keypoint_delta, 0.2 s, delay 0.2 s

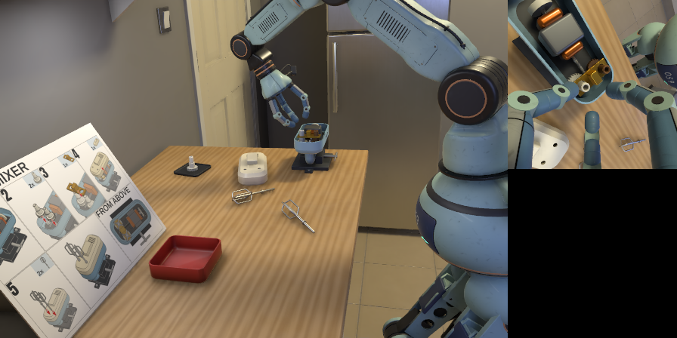R 95 391 1341, 50 85 -15, 16 -25 -95, 35, tips 0 -26 147, 22 13 147, -22 12 147. Base. Camera 550, -3 37 93, 100 7 0

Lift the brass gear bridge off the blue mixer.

R508502500511494501513488493t500500500i500500500m499500500 B500500500
